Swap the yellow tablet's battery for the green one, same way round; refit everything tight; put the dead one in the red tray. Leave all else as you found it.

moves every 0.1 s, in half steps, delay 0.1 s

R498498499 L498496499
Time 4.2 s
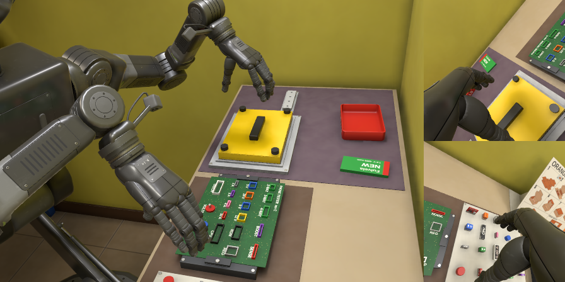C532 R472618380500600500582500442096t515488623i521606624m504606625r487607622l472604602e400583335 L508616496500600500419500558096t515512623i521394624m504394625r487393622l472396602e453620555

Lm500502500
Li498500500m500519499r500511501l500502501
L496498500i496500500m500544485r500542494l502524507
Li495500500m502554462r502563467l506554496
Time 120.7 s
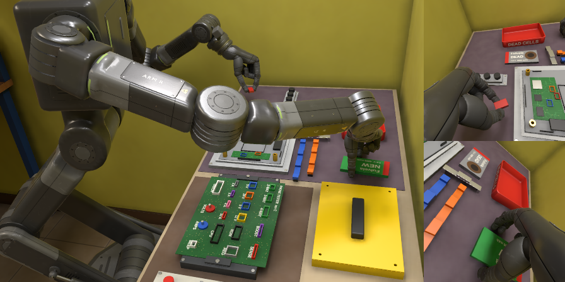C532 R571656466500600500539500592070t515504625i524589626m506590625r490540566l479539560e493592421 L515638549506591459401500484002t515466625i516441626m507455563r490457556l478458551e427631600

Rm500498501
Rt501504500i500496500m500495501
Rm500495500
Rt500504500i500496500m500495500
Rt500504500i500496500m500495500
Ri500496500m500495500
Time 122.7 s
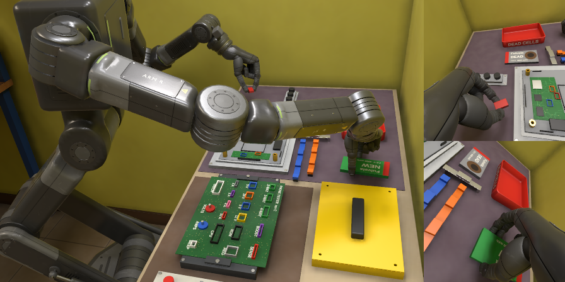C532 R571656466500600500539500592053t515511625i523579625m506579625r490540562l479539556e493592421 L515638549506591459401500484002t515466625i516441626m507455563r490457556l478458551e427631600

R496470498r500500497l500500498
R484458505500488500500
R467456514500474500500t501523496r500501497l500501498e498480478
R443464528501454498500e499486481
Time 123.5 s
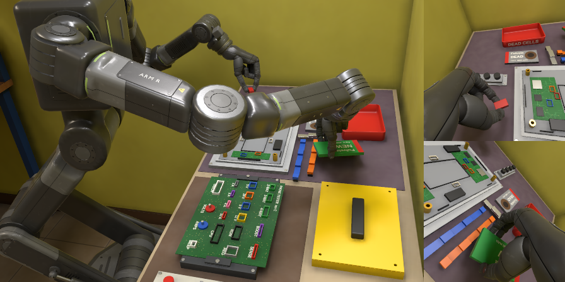C532 R554646474501600500489500599052t515511624i523579626m506579626r490541557l479540552e492589415 L515638549506591460401500484002t515466625i516441626m507455563r490457556l478458551e427631600

R402492544500420500500e506500517
R401492546500420500500m500488497r500502499l500501500e508498523
R402492544499420502500e510500528
R400492545499420502500e509502533
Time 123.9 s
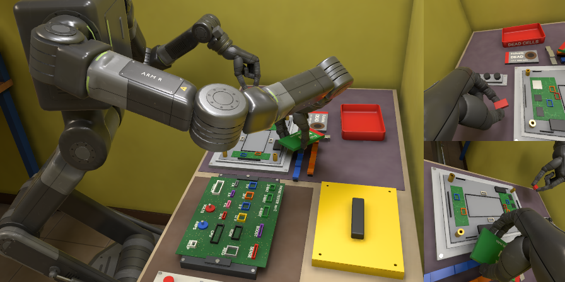C532 R534645483501600500439500579052t514511624i523578626m506579626r490543556l478542551e493590418 L515638549506591459401500484002t515466625i516441626m507455563r490457556l478458551e427631600

R400492545499420502500e511502538
R415498538502432501500e508504536
R433510531502446501500e507508533
R459518516500468500500
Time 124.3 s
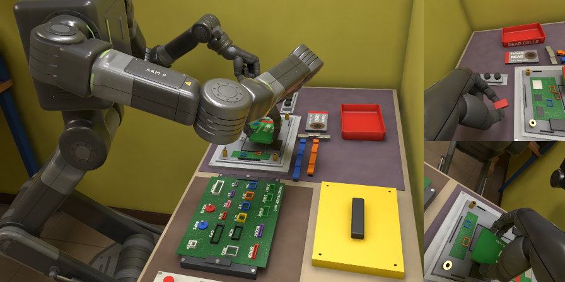C532 R516645491500600500408500538052t514511624i523578626m506579626r490543556l478542551e495591424 L515638549506591459401500484002t515466625i516441626m507455563r490457556l478458551e427631600

R481520506500486500500
R496512500500496500500
Lt502491497
hold
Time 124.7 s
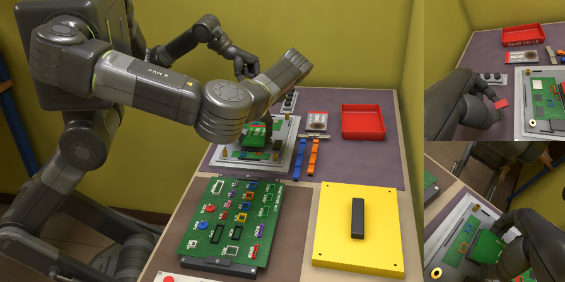C532 R513648493500600500404500528052t514511624i523578626m506579626r490543556l478542551e495592427 L515638549506591459401500484002t515466625i516441626m507455563r490457556l478458551e427631600

hold
R498498499
hold
R498502499502502501500
R496504498
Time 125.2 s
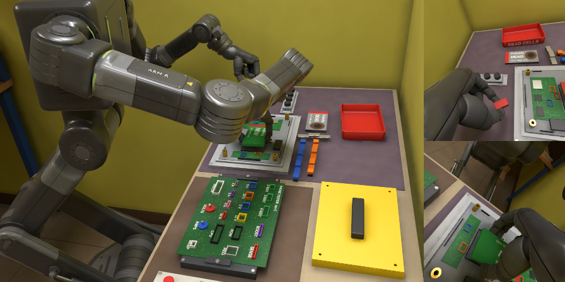C532 R513648493500600500404500528052t514511624i523578626m506579626r490543556l478542551e495592428 L515638549506591459401500484002t516466625i516441626m507455563r490457556l478458551e427631600

R497508496500504500500
R497510496t502523497
R498510499
R498508499
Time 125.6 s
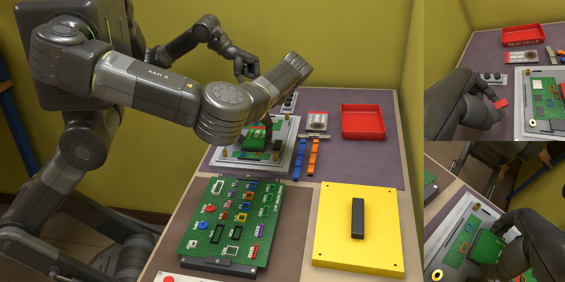C532 R512650493500600500405500530052t514511624i523578626m506579626r490543556l478542551e494593427 L515638549506591459401500484002t516466625i516441626m507455563r490457556l478458551e427631600

R498508499
R499506497
R499504497
Lt500491498
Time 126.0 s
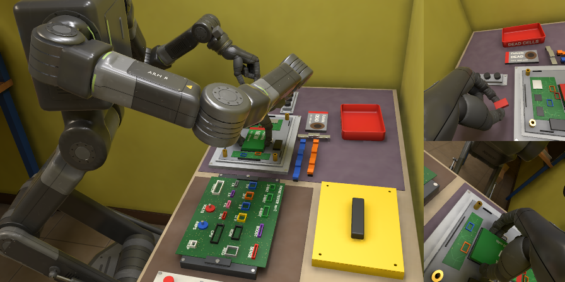C532 R512652493500600500405500530052t514511624i523578626m506579625r490543556l478542551e494594428 L515638549506591459401500484002t516466625i516441626m507455563r490457556l478458551e427631600

hold
hold
hold
R499502497t501514499i500494499m500493499
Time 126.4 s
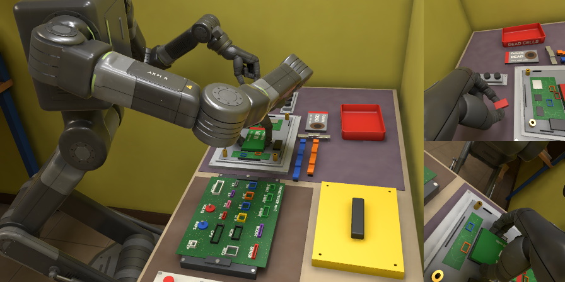C532 R512652493500600500405500530052t514511624i523578626m506578625r490543556l478542551e494594428 L515638549506591459401500484003t516466625i516442626m507455563r490457556l478458551e427631600

R499500497t500502500i500499500m500499500
R499498497t500499500i500501500m500501500
R499494497t500499500i500502500m500501500
R499484497t500499500i500502500m500502500
R499470497500502500500t500498500i500502500m500502500
R500460496500514500500t500496500i500507500m500507500r500498502l500499502
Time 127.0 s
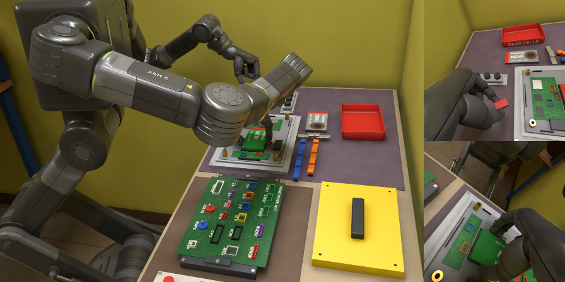C532 R512650493500600500405500530057t514508624i524581626m506581625r490543556l478542551e494594427 L515638549506591459401500484003t516466625i516442626m507455563r490457556l478458551e427631600

R500456491500530500500t500498500i500506500m500506500r500499504
R502466485500552500500t501499500r500497504l501498505
R502480480500570500500r500499506l500499504e474500424
R501490478502580501500r500499503l500500503e466502417
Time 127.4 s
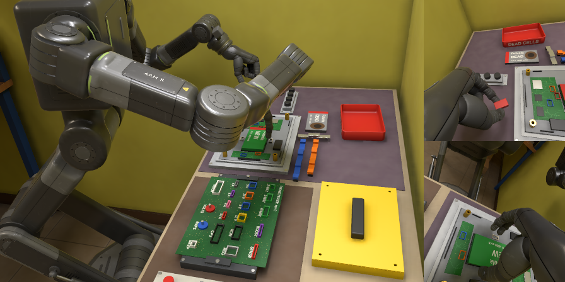C532 R513643491500600500416500554066t515506624i524587626m506587625r490541560l478540555e493592420 L515638549506591459401500484003t516466625i516441626m507455563r490457556l478458551e427631600

R500492479502582501500t500501500r500500502l500500502
R500494479500582500500r500500502
R502494480500584500500l501500502
R503494479500582500500r500500502 L499500493500502500500
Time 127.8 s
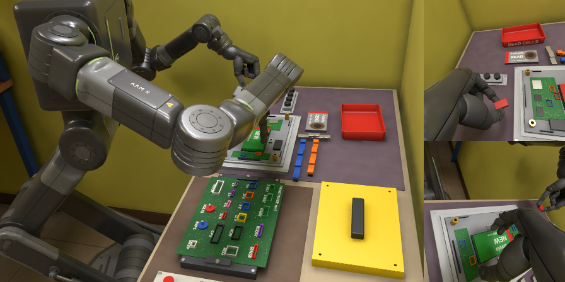C532 R513642487500600500459500591066t515506624i524587626m506587625r490540564l478540558e485593404 L515638549506591459401500484003t516466625i516441626m507455563r490457556l478458551e427631600

R503496479502582501500r500500502l501500501 L502500480500508500500
R500496479502584501500l500499501 L506504451499520497500
R502496480500582500500 L511506422497530496500
R502496480500582500500 L516510401496538495500
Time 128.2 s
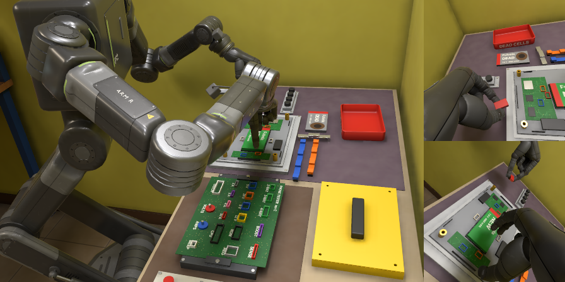C532 R514641483500600500516500599065t515507624i524587626m506587625r490540566l479539559e476592392 L516639543503591459400501494003t516466625i516441626m507455563r490457556l478458551e429632599

R502496480500584500500 L517510395496542495500
R502496480500584500500 L515514399496542495500
R503496481502582501500 L513516409497536496500
R504496484509580505500e488528505 L508524436497526496500
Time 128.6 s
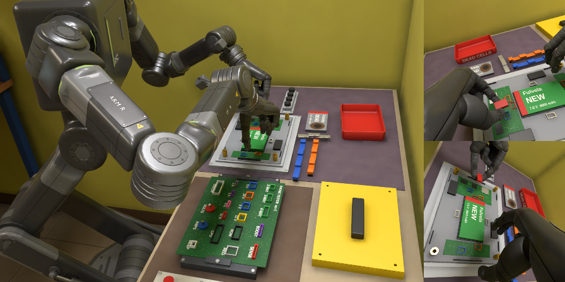C532 R514640479500600500568500573065t515507624i524587626m506587625r490540566l478539560e470595387 L519642522493590457403503522003t516466625i516441626m507455563r490457556l478458551e440634592

R503496486517578507500e485528506 L503530465498514499500
R501498489526574510500 L501530489
R499498493534568512500 L499520497
R498502495533552511500 L499512502
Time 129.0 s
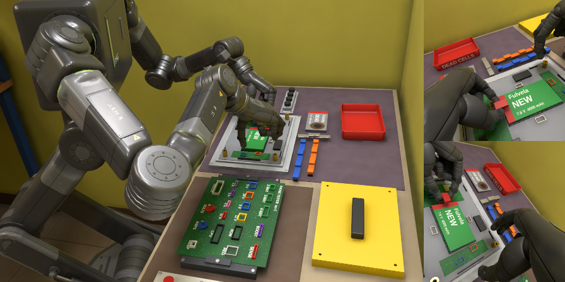C532 R515640477497599515596498529065t515507624i524587626m506587625r490540566l478539560e467601388 L520648515490590457405504531003t516466625i516441626m507455563r490457556l478458551e444635588

R500500496524536506500
R501500498512518502500
R500498500
hold
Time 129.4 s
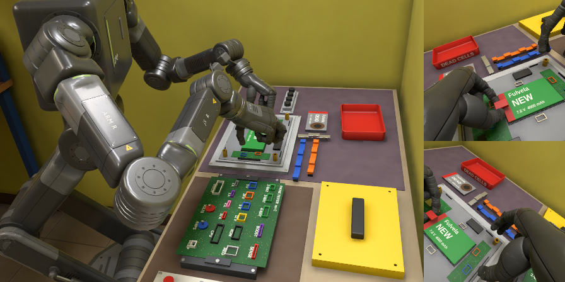C532 R515640477498595530600500506065t515507624i524587626m506587625r490540566l478539560e462605387 L520649515490590457405504531003t516466625i516441626m507455563r490457556l478458551e443635588

hold
hold
hold
R498498504 L499496502
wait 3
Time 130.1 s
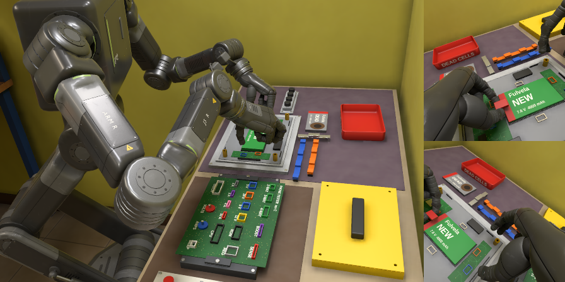C532 R514640477498595530600500506065t515507624i524587626m506587625r490540566l478539560e462606387 L520649516490590457405504531003t516466625i516441626m507455563r490457556l478458551e443635588

Rt500499500i500501500m500499500
Rt500495500i498506500m499488496
Rt500489500i495512500m499466479
Rt500485499i493515498m499461462
Rt500487499i494511498m500474460
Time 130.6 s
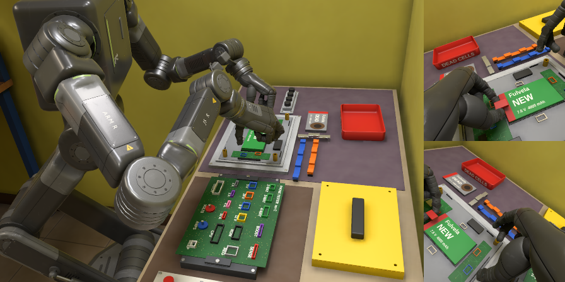C532 R514640477498595530600500506065t515498625i520597626m506560611r490540566l478539560e462606387 L520648516490590457405504531003t516466625i516441626m507455563r490457556l478458551e443635588

Ri498506499m500492474
Rt500497499i498502499m501498488
Ri499500500m501499494
hold
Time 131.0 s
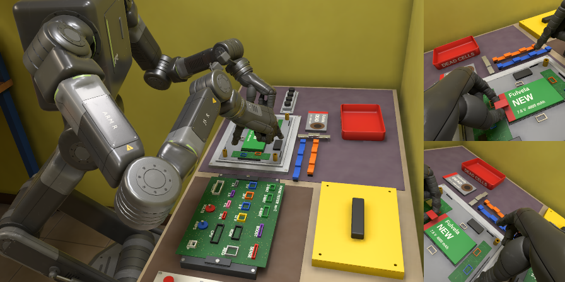C532 R514640477498595530600500506070t515488623i516603625m506544577r490540566l478539560e462606387 L520648516490590457405504531003t516466625i516441626m507455563r490457556l478458551e443635588

hold
hold
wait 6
R502500496t500509502i500497501 L500502500502500496500
R505500491t500514502i500492502 L498504499503500495500
